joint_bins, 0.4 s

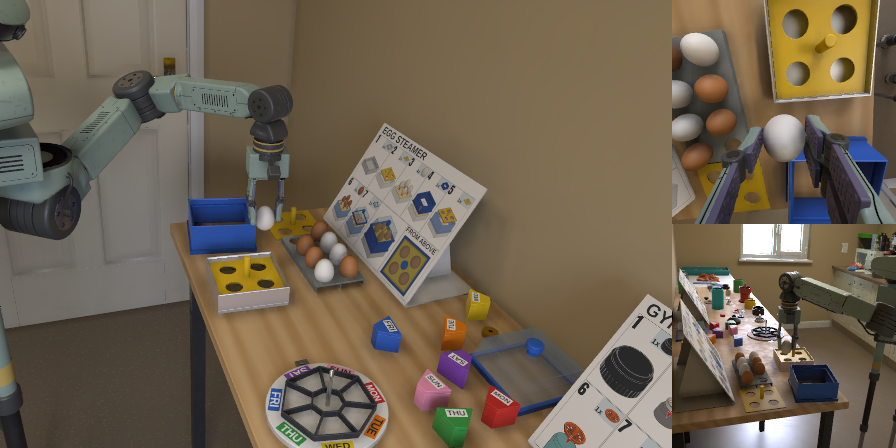R joints -44 111 74 108 65 98 41, 651 -112 133, 0 0 -100, -94 33 0, 42. Torso joints 618. Base. Camera 78 -1104 716, 55 70 -46, 82 -57 11

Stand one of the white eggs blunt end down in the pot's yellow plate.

124 132 115 162 116 121 39 85 127 128 128 128
